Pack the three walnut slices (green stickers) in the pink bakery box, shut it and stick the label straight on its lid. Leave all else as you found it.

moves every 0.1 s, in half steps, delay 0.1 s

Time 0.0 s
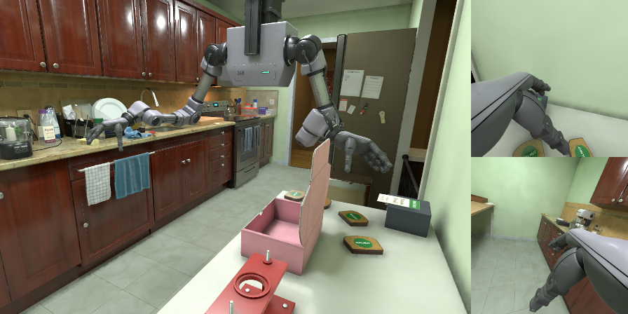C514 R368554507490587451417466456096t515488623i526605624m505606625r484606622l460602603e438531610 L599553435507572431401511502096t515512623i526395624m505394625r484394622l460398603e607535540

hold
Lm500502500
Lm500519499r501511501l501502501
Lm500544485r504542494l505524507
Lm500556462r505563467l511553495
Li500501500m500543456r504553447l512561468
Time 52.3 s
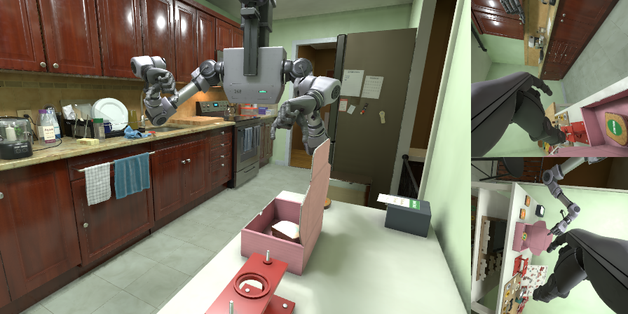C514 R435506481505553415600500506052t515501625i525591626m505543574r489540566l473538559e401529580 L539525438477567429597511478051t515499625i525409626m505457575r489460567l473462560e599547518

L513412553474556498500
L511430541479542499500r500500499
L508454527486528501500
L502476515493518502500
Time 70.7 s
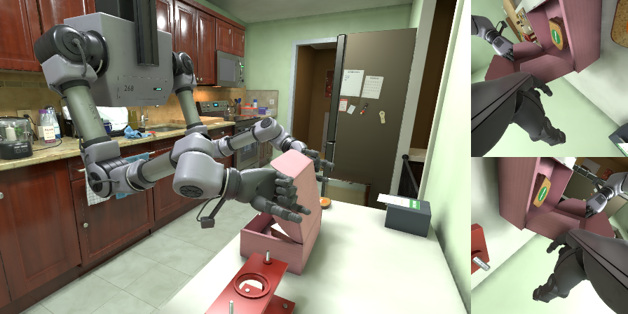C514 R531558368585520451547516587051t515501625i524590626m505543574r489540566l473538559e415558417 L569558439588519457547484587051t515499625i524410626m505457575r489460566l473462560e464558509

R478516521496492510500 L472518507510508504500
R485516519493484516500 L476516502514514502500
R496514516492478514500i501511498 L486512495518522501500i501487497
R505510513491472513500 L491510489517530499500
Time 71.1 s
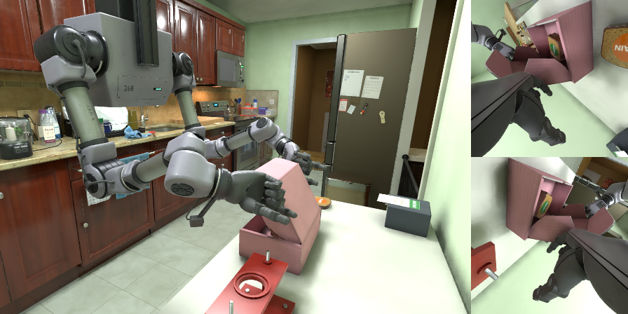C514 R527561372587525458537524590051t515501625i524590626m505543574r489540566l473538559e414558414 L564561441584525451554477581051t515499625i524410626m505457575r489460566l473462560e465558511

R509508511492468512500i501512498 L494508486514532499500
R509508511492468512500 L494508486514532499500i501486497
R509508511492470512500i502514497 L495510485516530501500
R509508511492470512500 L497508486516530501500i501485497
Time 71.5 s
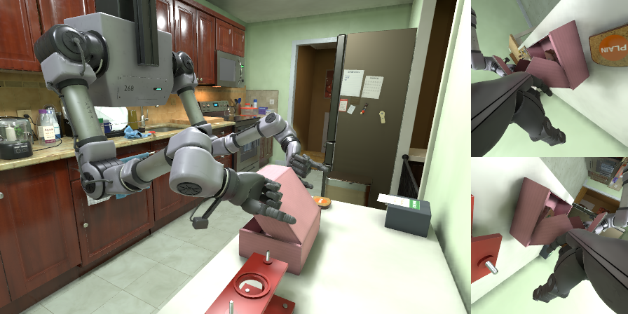C514 R528563374592531478512533594051t515501625i524590626m505543574r489540566l473538559e419554406 L563563439570531436571467561051t515499625i524410625m505457575r489460566l473462560e476554512

R510506510492472512500 L497506486513528501500
R507506507493476510500 L498506490511522500500
R503506506497486506500i500502499 L498504496506514500500i500498500
Ri500499500 Li500501501
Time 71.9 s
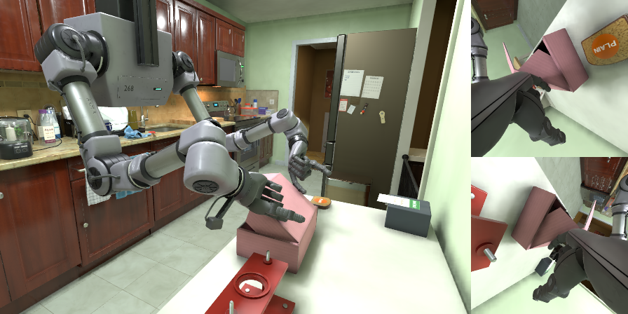C514 R530564376593537493492538592056t515501625i525600624m505543574r489540566l473538559e424551402 L562564436557537427581462544057t515499625i526397623m505457575r489460566l473462560e481551509

Ri500498500 Li499506502
R497502500i500498501 Li499509502
Ri500498501 Li499509502
Ri500497501 Li499506501
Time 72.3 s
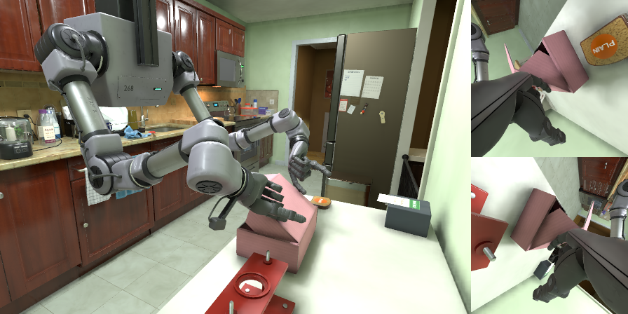C514 R530564376593538495490538592055t515501625i525597624m505543574r489540566l473538559e425550402 L562564436556537426582462543055t515499625i525402625m505457575r489460566l473462560e482550509

R509496503502500504500i500496501
R524490512505500513500i500497500
R542494528509500522500i500498500 Li500501500
R557508547515500536500
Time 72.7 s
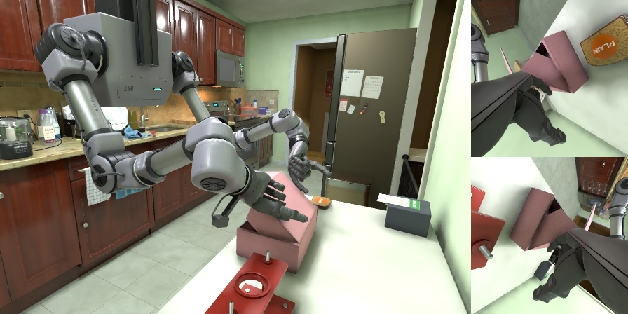C514 R533564378590544496487535593052t515501625i525593626m505543574r489540566l473538559e433546403 L562564436556537426582462543052t515499625i525408626m505457575r489460566l473462560e482550509

R560518559520500543500
R559518560520500543500
R543520554515500536500
R520520540508500521500
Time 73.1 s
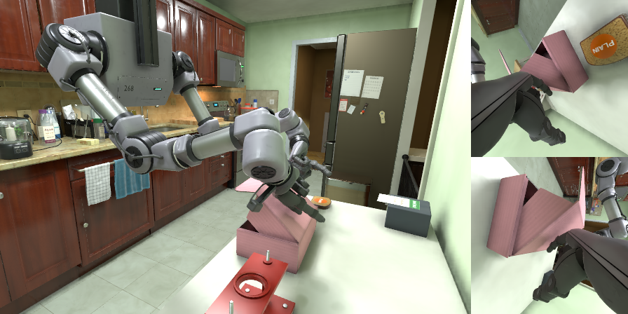C514 R546568391573569505479516597052t515501625i525592626m505543574r489540566l473538559e451532407 L562564436556537426582462543051t515499625i524409626m505457575r489460566l473462560e482550509

R502520527503500508500 L499496499
R498514517 L501486499
R499508510 L487472502497496506500i500498500
L455464513491492513500i500499500
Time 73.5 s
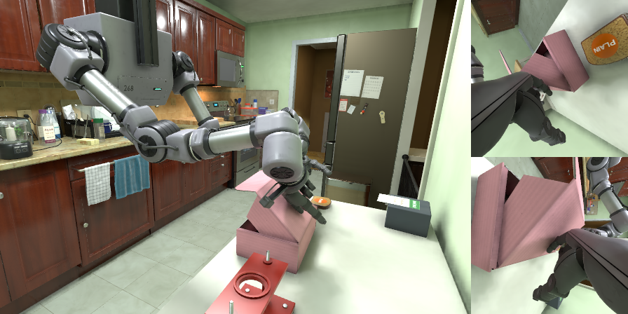C514 R547572396568573506478512597051t515501625i524590626m505543574r489540566l473538559e453531409 L562562436556537426582462543051t515499625i525409626m505457575r489460566l473462560e482550509

Ri500503500 L427464522488490519500
L420462524487490520500
L420466521485490519500
L420480516485490516500
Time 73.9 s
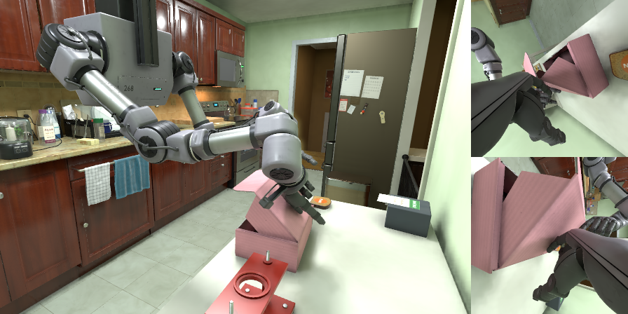C514 R546572397568573507478512597052t515501625i525592626m505543574r489540566l473538559e452531409 L547553440557539427582478552052t515499625i525408626m505457575r489460566l473462560e470557517

L421500508486490512500
Ri500499500 L422516504486490509500
L431524501486490506500
L445524501487492505500
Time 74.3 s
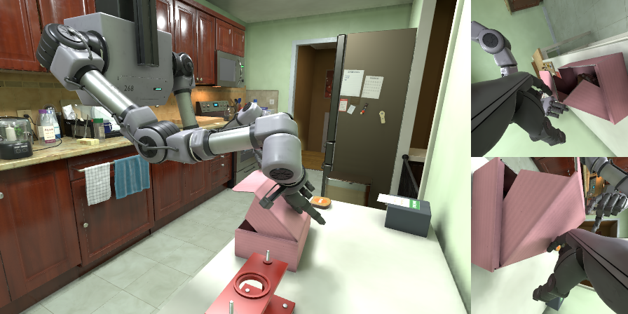C514 R546572396568573506478512597052t515501625i525592626m505543574r489540566l473538559e452531409 L532553442559537428579489560051t515499625i525409626m505457575r489460566l473462560e456561519

L465516500493496504500
L486508501
L497502500i500499499
hold
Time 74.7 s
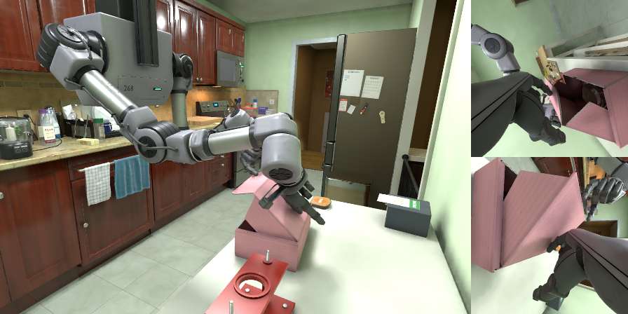C514 R546572396568573506478512597052t515501625i525592626m505543574r489540566l473538559e452531409 L524557442561534429577495563051t515499625i525408626m505457575r489460566l473462560e444562519

hold
hold
R496496507500492500500 L491510495500492500500
R492494514500486500500 L484522491500486500500
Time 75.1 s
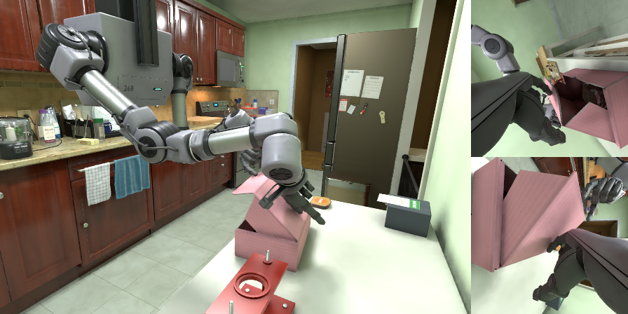C514 R546572397568573507477512597052t515501625i525592626m505543574r489540566l473538559e453531409 L524557442561534429577495564052t515499625i525408625m505457575r489460566l473462560e441562517

R490498510500490500500 L488532489500490500500i500500501
R496502507 L500538494
R496506504 L510538495
R494506503i500502500 L514536494
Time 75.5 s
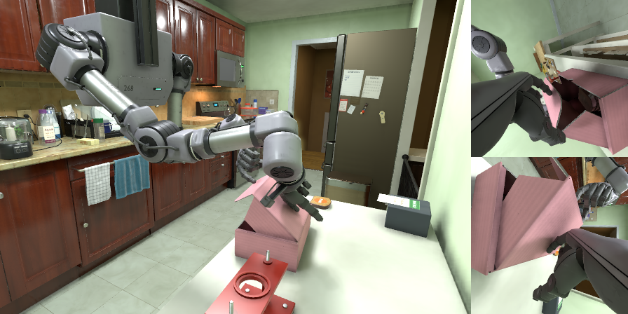C514 R545572399568573511472512595051t515501625i524590626m505543574r489540566l473538559e453531410 L522563441566534433573495568052t515499625i525408626m505457575r489460566l473462560e436562514

R496508502i500503499 L519532491
R496508502 L522528491
R494508500i501504499 L525522488
R494508500i501505500 L524516489
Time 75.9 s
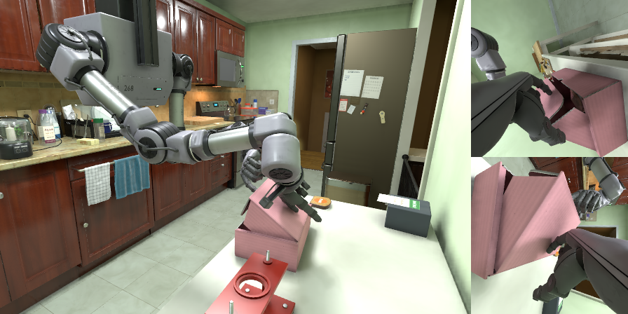C514 R545572399568573511472512595051t515501625i524589626m505543574r489540566l473538559e452532410 L526570439565534432573495568052t515499625i525407626m505457575r489460566l473462560e439562516

L518508492i500502500
Ri501506500
Ri501506499 L501502499i500503500
Ri501507499
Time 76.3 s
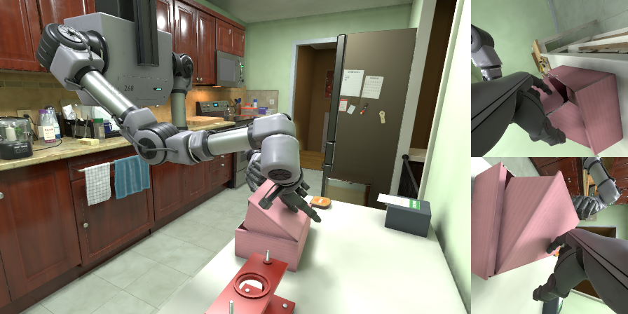C514 R544573399568573511472512595051t515501625i524589626m505543574r489540566l473538559e452533410 L529572438565534432573495568052t515499625i525407625m505457575r489460566l473462560e443562515

L500502500
R496510502i501508499 L494506503i500504501
R494514503 L490510505
R493518504i501508499 L490512505
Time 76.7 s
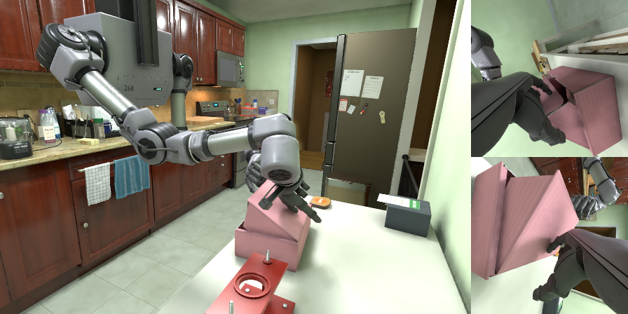C514 R544573399568573511472511595051t515501625i524590626m505543574r489540566l473538559e451533410 L528573438565534432573495568052t515499625i525407626m505457575r489460566l473462560e441562516

R493520504 L492512503i500504500
R493522504i501509499 L492510503
R494524503 L493506504i500504500
R494528503i501510499 L490502507
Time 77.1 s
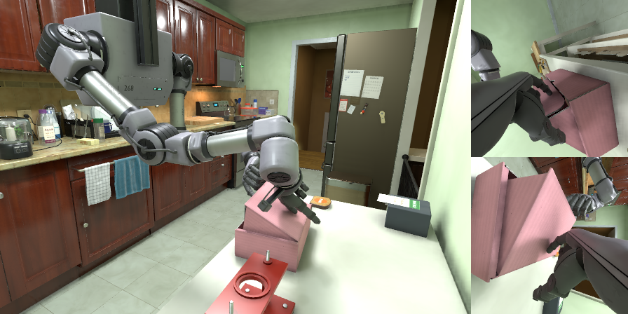C514 R544574399568572512472511595051t515501625i524590626m505543574r489540566l473538559e451533410 L526576439565535432573495568052t515499625i525408625m505457575r489460566l473462560e440562517

R493530504 L488498508
R495528506 L483496506
R496528504i501509499 L482490508
L486478509
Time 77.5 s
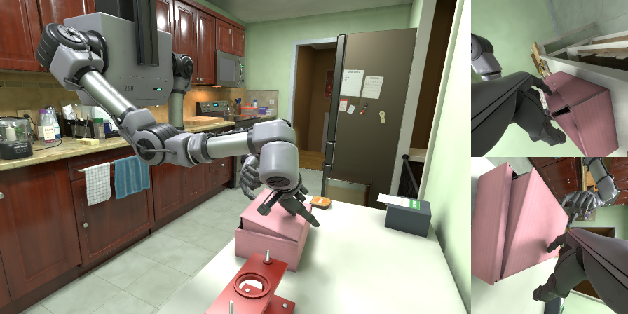C514 R543576399567573512472510595052t515501625i525592626m505543574r489540566l473538559e451533410 L523575440565534433573495568051t515499625i524410626m505457575r489460566l473462560e436562517

R499518504 L492468506i500500501
L513472495501500501500i500498500
L532486486503500503500i500497500
R500510506 L532512486504500504500
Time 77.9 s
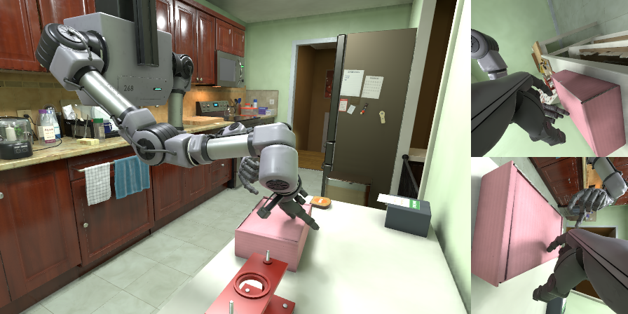C514 R544577399567573512472511595053t515501625i525593626m505543574r489540566l473538559e451533410 L525570440565535433573495568051t515499625i524410626m505457575r489460566l473462560e437562516

L521534492
Ri501506499 L510538498
Ri501505499 L504534501
L500528503
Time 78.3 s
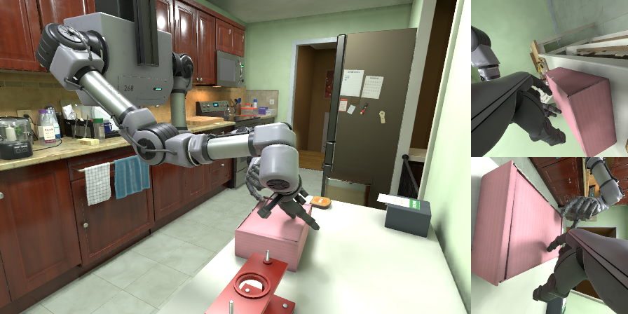C514 R544577399567573512471511595053t515501625i525594626m505543574r489540566l473538559e451533410 L529576438565537433573495568052t515499625i525408626m505457575r489460566l473462560e442562515

L499524501
Ri501504499 L499514501
L499508501
hold
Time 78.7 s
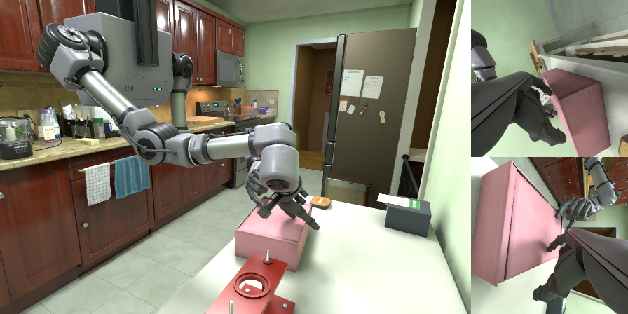C514 R544577399567573512471511595053t515501625i525593625m505543574r489540566l473538559e451533410 L529579438565537433573496568051t515499625i525409626m505457575r489460566l473462560e443562516

hold
R497484503i500503500 L499480501
R494460503 L502452504501498501500
R483434492500504497500i500498501 L519426506493488513500
